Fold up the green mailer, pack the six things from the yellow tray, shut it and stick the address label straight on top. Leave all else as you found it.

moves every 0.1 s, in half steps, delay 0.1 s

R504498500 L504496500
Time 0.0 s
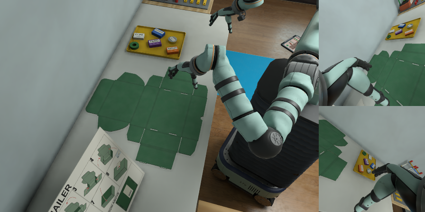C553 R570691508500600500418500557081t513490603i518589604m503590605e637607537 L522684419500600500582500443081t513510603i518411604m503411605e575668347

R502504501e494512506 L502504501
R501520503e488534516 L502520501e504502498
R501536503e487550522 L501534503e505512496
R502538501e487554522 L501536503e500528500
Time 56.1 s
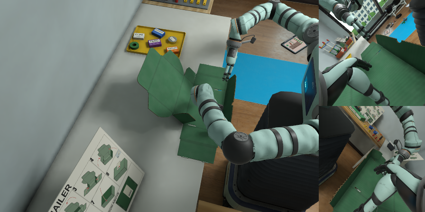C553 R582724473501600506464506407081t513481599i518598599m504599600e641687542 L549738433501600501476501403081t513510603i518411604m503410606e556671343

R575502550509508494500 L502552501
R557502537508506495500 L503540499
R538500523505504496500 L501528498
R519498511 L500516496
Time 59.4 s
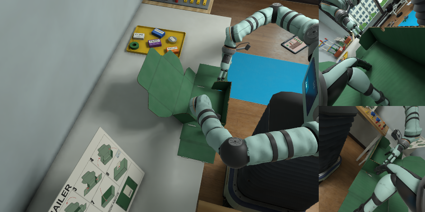C553 R579740480506599513458514411081t513481599i518597599m503598600e641694540 L549751434500600504476504403081t513511603i518411604m504410605e556681345

R520512447
R518512466
Ri501501499
R504500498
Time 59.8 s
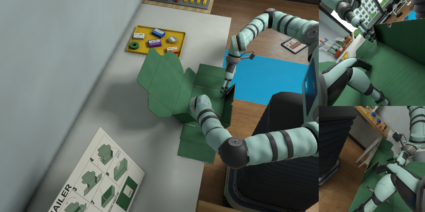C553 R583743467506599513457514411081t513481599i517598599m503599600e637699537 L549751434500600504476504403081t513511603i518411604m504410605e556681345

Ri501501499
hold
Ri501501500
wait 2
R495496509
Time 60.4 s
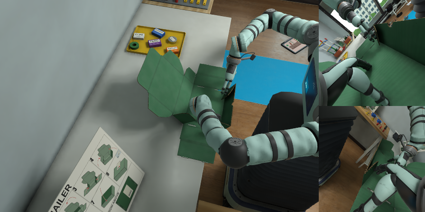C553 R583743467506599513457514411081t513481599i518599599m503599600e637699537 L549751434500600504476504403081t513511603i518411604m504410605e556681345

R482488529
R472488553 Lm499499501
R466500575
R470506592i500499500
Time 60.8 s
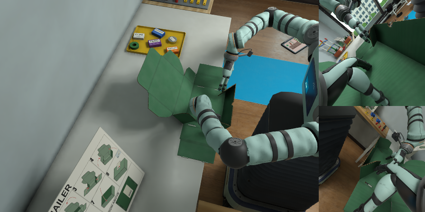C553 R578741476506599512457514411081t513481599i518599599m503599600e640696539 L549751434500600504476504403081t513510603i518411604m503410605e556681345

R478498606
R479488609
R467482604
R448480593
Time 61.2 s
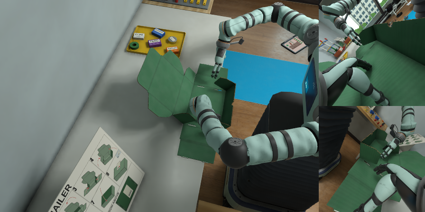C553 R574741496506599512458513410081t513481599i518598599m503599600e645693542 L549751434500600504476504403081t513511603i518411604m503410605e556681344

R431486575
R416494557
R406500539
R400504522
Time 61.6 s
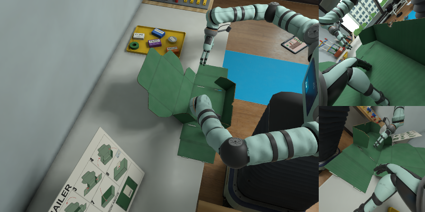C553 R557738514506599511458513410081t513481599i518598599m503599600e631693537 L549751434500600504476504403081t513511603i518411604m503410605e556681344

R400506510 Lm499499500
R423512488
R464518455
R507518441 L501512498
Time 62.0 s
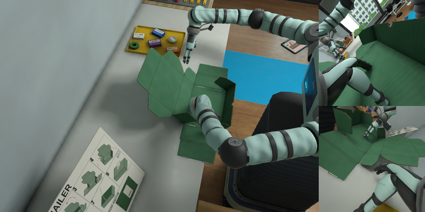C553 R540740516507599511458513410081t513481599i518598599m503599600e616694527 L549752434500600504476504403081t513511603i518411604m504410605e556681345

R543514451
R563502461 Lt500497501
R567492459
R558482451 Lm498499501
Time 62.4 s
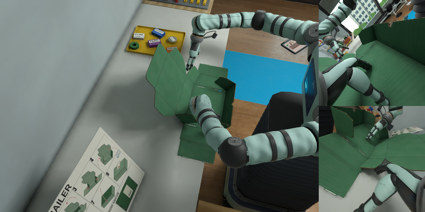C553 R546743505505599513457514411081t513481599i517597599m503599600e623697531 L549752434500600503476503403081t513511603i518411604m504410605e556681345

R547478442i501501500
R525478436
R495480434 Lm499499502
R471488436
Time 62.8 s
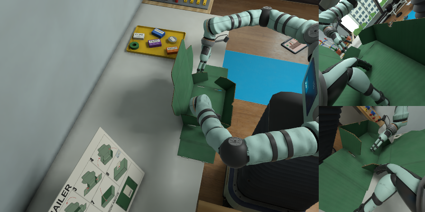C553 R556739493505599513457514411081t513481599i518598599m503598600e629695535 L549751434500600503476503403081t513511603i518411604m503410605e556681345

R460506438m501502500
R459518447
R463524464m501502500
R475520480i499500500
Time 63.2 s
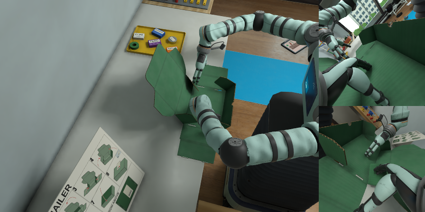C553 R549740480506599513457514411081t513481599i518598599m504598600e619697528 L549751434500600504476504403081t513510603i518411604m504410606e556681345

R490510494
Rm500502499
Rm499502499 Lm498500500
hold
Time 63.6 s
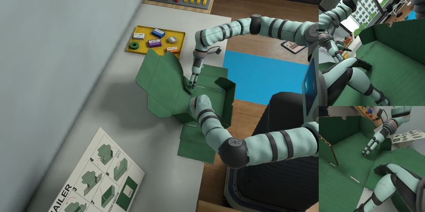C553 R546743477506599513457514411081t513481599i517598599m504599600e616699525 L549751434500600504476504403081t513510603i518411604m504410606e556681344

Rm499501500 Lt501498500
R502496501t500498499i500502499m499503499
R516486512t499492495i500508495m499509494
R536474526t499488491i500512491m499512490
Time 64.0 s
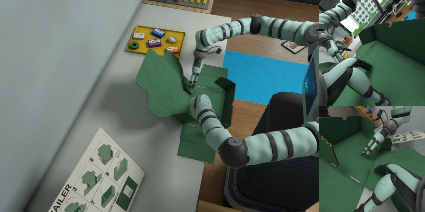C553 R547742478506599513457514411081t513479598i517600598m504602599e617698526 L549751434500600503476503403081t513511603i518411604m503410605e556681345

R557478544t500490492m499513488
R573488561t501495494m500510489
R568486574496504495500m500503497
R550480575492510493500m501498502
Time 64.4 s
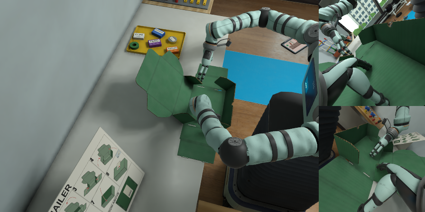C553 R559738489505599513457514411081t513469590i517610590m503615587e628695534 L549751434500600503476503403081t513511603i518411604m503410605e556681345

R527472549482522487500m500496504
R505464515474536482500m500497503 Lt501497501
R494460499470542480500 Lt501496501m499501501
R492460493469542479500m500499501
